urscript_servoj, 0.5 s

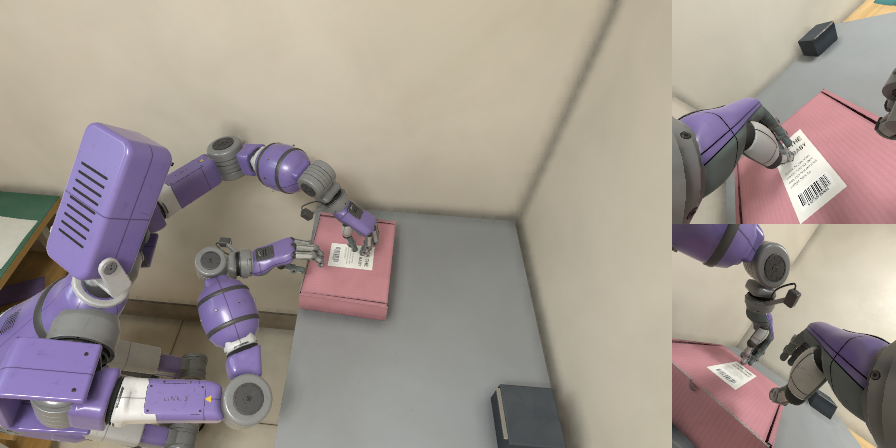R joints 109 4 -77 121 -9 -106 73, 524 124 147, 71 12 -69, 68 9 72, 48, tips 15 16 124, 21 78 125, 4 79 125, -13 79 122. L joints 130 50 -78 91 78 -66 22, 650 196 101, 5 -2 -100, -93 36 -5, 6, tips 15 -36 125, 21 -58 126, 4 -57 126, -13 -58 121. Torso joints 242. Base. Camera 549 -529 1002, 4 67 -74, 100 -5 1
servoj([1.9002, 0.0714, -1.3428, 2.1166, -0.1558, -1.8494, 1.2710]) # right
rq_move(128) # right
set_thumb([0.015, 0.016, 0.124]) # right
set_index([0.021, 0.078, 0.125]) # right
set_middle([0.004, 0.079, 0.125]) # right
set_ring([-0.013, 0.079, 0.122]) # right
servoj([2.2620, 0.8809, -1.3693, 1.5951, 1.3591, -1.1447, 0.3785]) # left
rq_move(239) # left
set_thumb([0.015, -0.036, 0.125]) # left
set_index([0.021, -0.058, 0.126]) # left
set_middle([0.004, -0.057, 0.126]) # left
set_ring([-0.013, -0.058, 0.121]) # left
set_torso([0.242])
set_base([0.000, 0.000, 0.0000])

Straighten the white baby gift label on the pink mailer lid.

servoj([1.9279, 0.2157, -1.1657, 2.2385, 0.1044, -1.8115, 1.1644]) # right
rq_move(87) # right
set_thumb([0.015, 0.005, 0.124]) # right
set_index([0.021, 0.089, 0.125]) # right
set_middle([0.004, 0.088, 0.125]) # right
set_ring([-0.013, 0.089, 0.122]) # right
servoj([2.2799, 0.9061, -1.3804, 1.6748, 1.2763, -1.2002, 0.5593]) # left
rq_move(209) # left
set_thumb([0.015, -0.029, 0.125]) # left
set_index([0.021, -0.064, 0.126]) # left
set_middle([0.004, -0.064, 0.126]) # left
set_ring([-0.013, -0.065, 0.121]) # left
set_base([0.000, 0.000, -0.0002])
